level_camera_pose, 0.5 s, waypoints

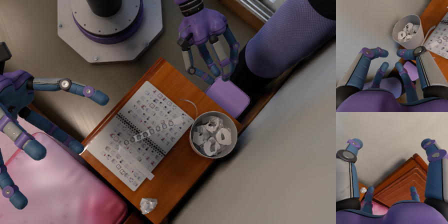R -190 553 27, 79 7 -60, -61 4 -79, 195, tips 0 -110 179, 109 0 179, 0 109 179, -109 0 179. L 135 851 246, 42 54 -72, -86 0 -51, 40, tips 0 31 179, 28 0 179, 0 -28 179, -28 0 179. Camera 1050, -1 99 16, 100 1 0
R452638257579507440439504421195t500500500i500500500m500500500r500500500 L534713312542554428414500449040t500500500i500500500m500500500r500500500

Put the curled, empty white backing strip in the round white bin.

L528722309537548420409498458026t500496500i498500500m500502500r501500500
